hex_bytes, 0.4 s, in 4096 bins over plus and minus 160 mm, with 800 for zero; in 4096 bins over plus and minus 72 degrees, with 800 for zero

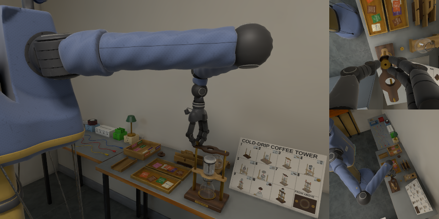R 173 425 1023, 1 100 1, 76 -1 65, 17, tips 0 -20 176, 15 20 178, -15 19 178. Base. Camera 735, 1 25 97, 100 -2 0

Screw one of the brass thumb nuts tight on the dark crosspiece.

8098077FE8017FB93ACCD80077F80580087180480087E804800800800
